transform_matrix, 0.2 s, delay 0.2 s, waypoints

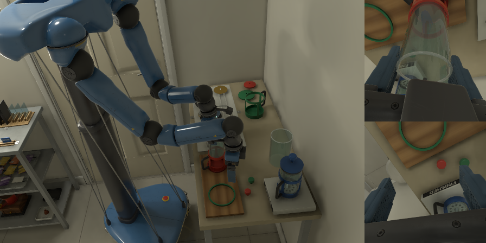R 607 -197 193, 0 0 -100, 0 100 0, 94. L 510 -28 202, 21 -5 -98, 22 98 0, 72. Base. Camera 741 -1016 1136, -28 72 -63, 96 26 -12
right matrix: -1.000 0.000 -0.001 0.607 0.000 1.000 0.000 -0.197 0.001 0.000 -1.000 0.193; gripper: 0.094
left matrix: -0.953 0.221 0.208 0.510 0.217 0.975 -0.046 -0.028 -0.213 0.002 -0.977 0.202; gripper: 0.072
base: 0.000 0.000 0.000

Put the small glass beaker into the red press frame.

right matrix: -1.000 0.000 0.000 0.607 0.000 1.000 0.000 -0.197 0.000 0.000 -1.000 0.193
left matrix: -0.935 0.221 0.278 0.500 0.212 0.975 -0.064 -0.026 -0.285 -0.001 -0.959 0.197; gripper: 0.062
